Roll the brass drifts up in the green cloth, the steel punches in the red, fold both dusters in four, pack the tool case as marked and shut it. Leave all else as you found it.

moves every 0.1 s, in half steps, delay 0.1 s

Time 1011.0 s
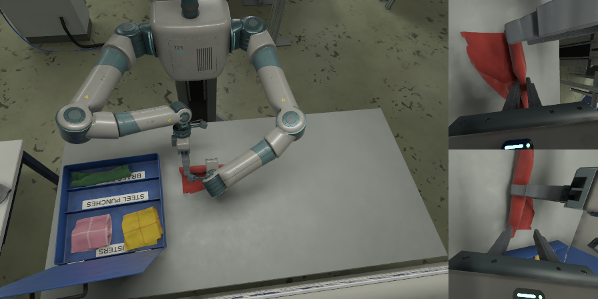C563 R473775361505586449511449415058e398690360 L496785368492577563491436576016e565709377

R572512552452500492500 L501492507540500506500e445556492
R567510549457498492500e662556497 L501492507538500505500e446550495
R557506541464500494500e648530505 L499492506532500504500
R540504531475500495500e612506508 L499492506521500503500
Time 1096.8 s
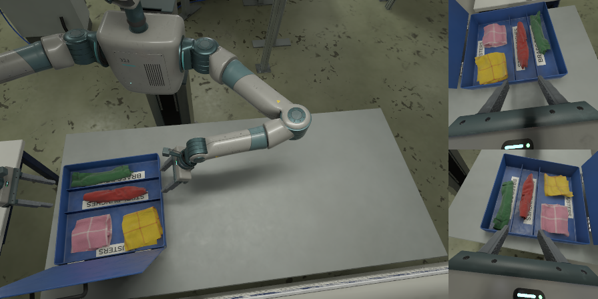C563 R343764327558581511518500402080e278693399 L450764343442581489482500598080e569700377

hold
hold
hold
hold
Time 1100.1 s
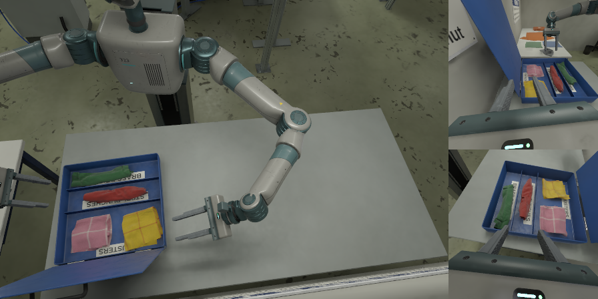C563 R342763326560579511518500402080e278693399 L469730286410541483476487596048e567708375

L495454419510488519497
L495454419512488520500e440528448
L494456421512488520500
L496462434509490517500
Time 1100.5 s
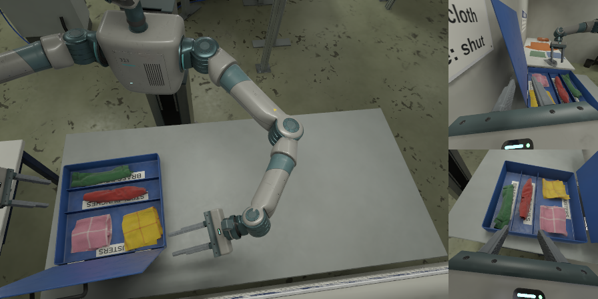C563 R342763326560579511518500402080e278693399 L468724273408533480472479594045e559710367

L497470448507492513500
L499480469
R501498503 L499488486
hold
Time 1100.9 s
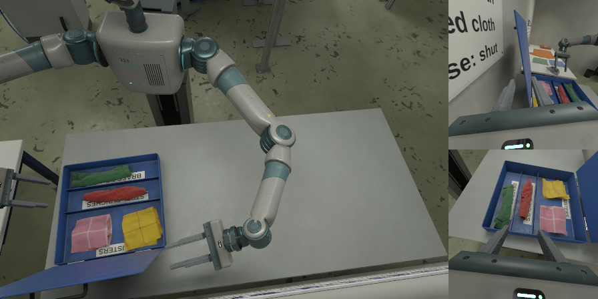C563 R342763326560579511518500402080e278693400 L468720267407528478470474592045e554711363

hold
L502498501
hold
L501498503500500500497
L492498502
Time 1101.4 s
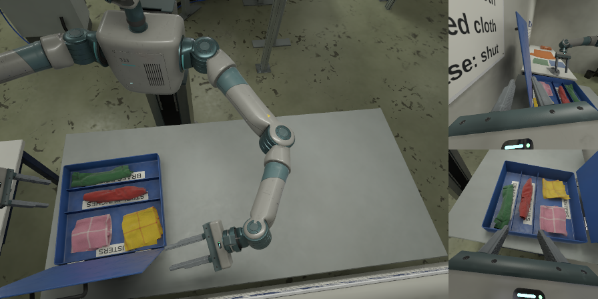C563 R342763326560579511518500402080e278693399 L468720266407528478470474592042e554711363

L482496499500502500497
L467496498
L456496496499502502497
L448496494499502502500
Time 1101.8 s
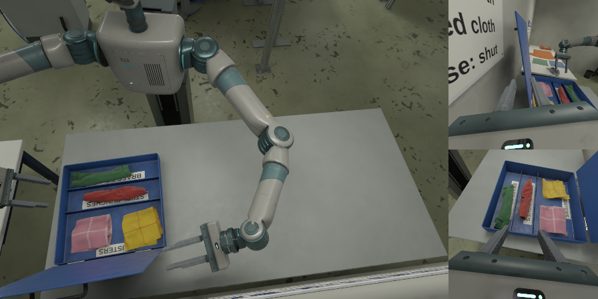C563 R342763326560579511518500402080e278693399 L464720266407528478471474592036e551712362

L446496495499502502497
L450496495
L454496497500502500497
L463498497
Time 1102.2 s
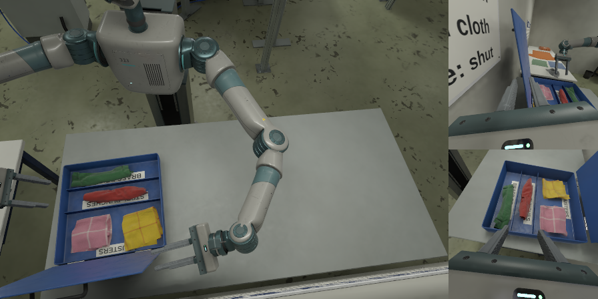C563 R342763326560579511518500402080e278693399 L456720264406528479472474592030e547712359

L470496497500500500497
L478498499e479496484
L487498499500500500497e484498491
L493498501e488496493
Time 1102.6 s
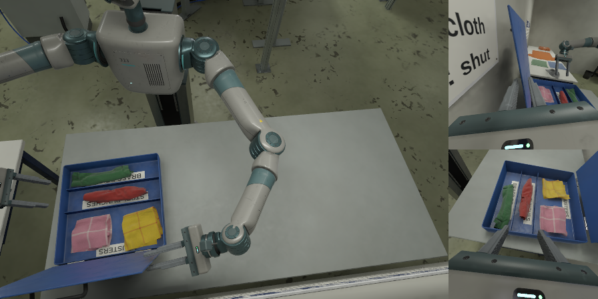C563 R342763326560579511518500402080e278693399 L452720264406528480472474592024e545712357

L496496503499500502497e490496492
Le493500496
L501498503500500500497
hold
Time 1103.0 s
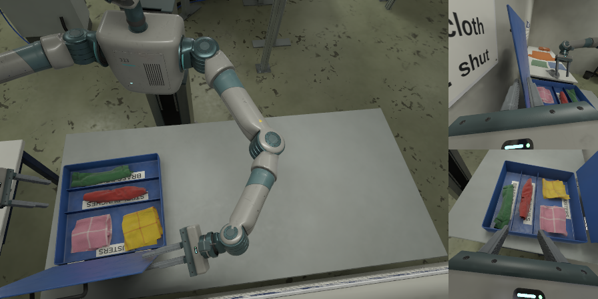C563 R342763326560579511518500402080e278693399 L451719264406527480473474593018e544711357

L503498504500500500497
hold
L501496507497500501500
L500496512496500500500
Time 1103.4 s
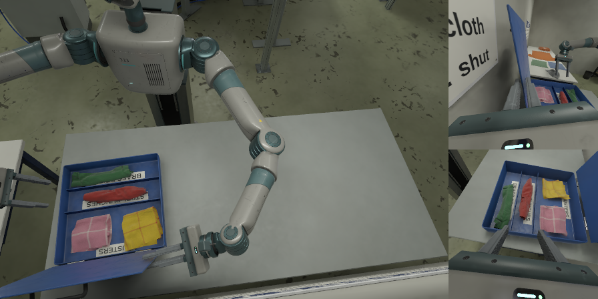C563 R342763326560579511518500402080e278693399 L451719264406527480473474593015e545711357

L498496515494500499500
L500494516494500499500
L499494518494500499500
L497494521494500499500
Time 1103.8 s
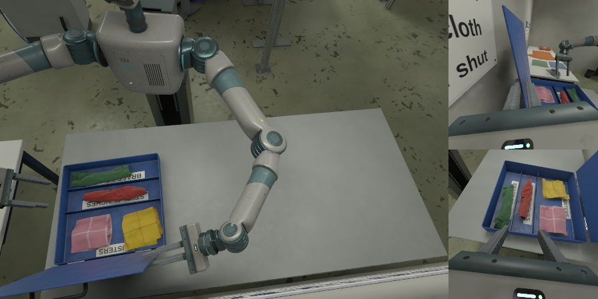C563 R342763326560579511518500402080e278693399 L451719265406527479472477593016e547712358

L496492523492500498500
L496492523492500498500
L497494521492500498500
L498494520491502500500
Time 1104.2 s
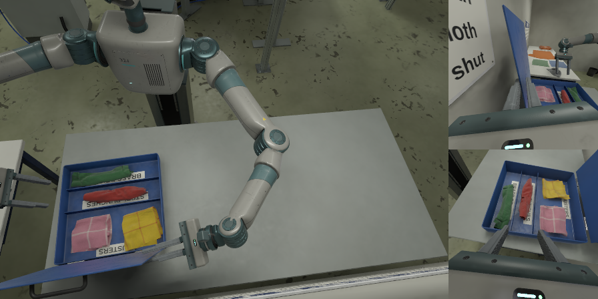C563 R342763326560579511518500402080e278693400 L451719268407527477472481594016e549712360

L498494520
L497494521493502501500
L497494521494500499500
L497494521492500498500
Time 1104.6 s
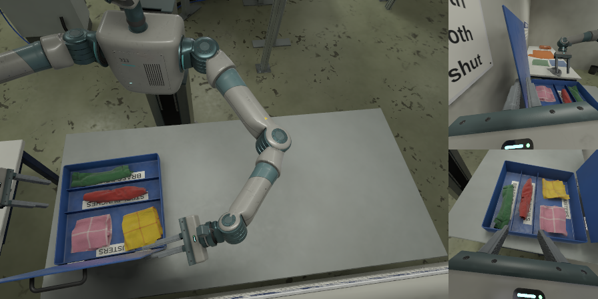C563 R342763326560579511518500402080e278693400 L450718270406527477472484595016e551713362

L497494521492500498500
L497496521492500498500
L497496521491500500500
L497496521
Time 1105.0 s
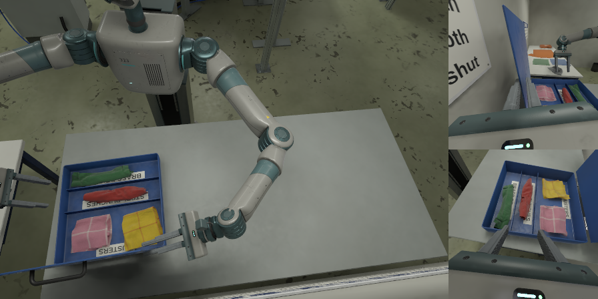C563 R342763326560579511518500402080e278693399 L450718272407527475471488595016e553713363

L497496521493502501500
L498496520494502499500
L496496519492502498500
L496496519492500498500
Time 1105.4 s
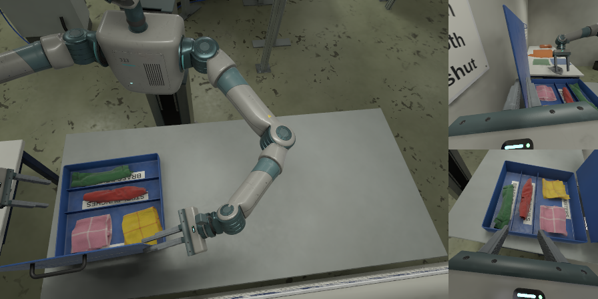C563 R342763326560579511518500402080e278693399 L449718275407526475472492596016e555714365

L495496520492500498500
L497496521492500498500e510498508
L497496521492500498500e510496508
L497496521491500500500
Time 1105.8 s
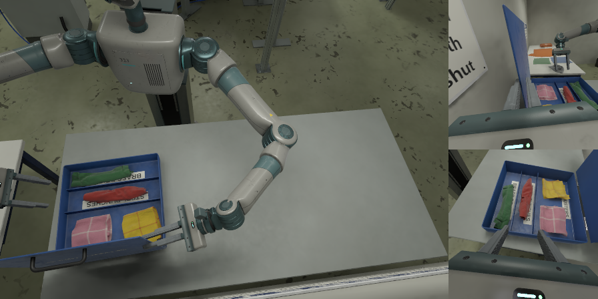C563 R342763326560579511518500402080e278693399 L449717277407526474472496596016e557713366

L496496519
L496498519493500501500
L496498519494500499500
L498498520492500498500
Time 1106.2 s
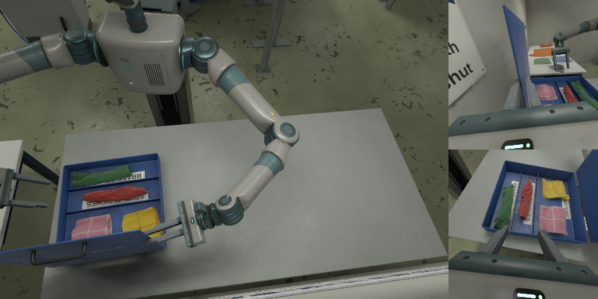C563 R342763326560579511518500402080e278693399 L448717279407525472471500596016e559713368

L498498520492502498500
L498498520492502498500
L498498520492500498500
L496498519494500499500
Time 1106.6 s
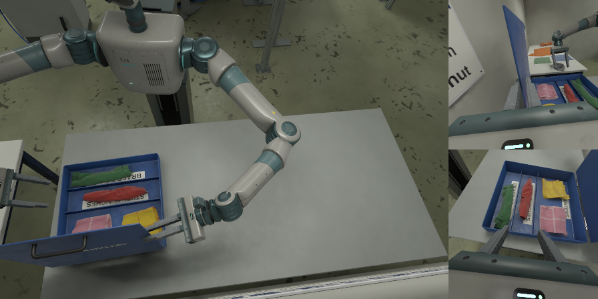C563 R342763326560579511518500402080e278693399 L448717282407525472472504596016e560714369

L496498519494500499500
L496500519494500499500
L496500519492500498500
L497500517492500498500
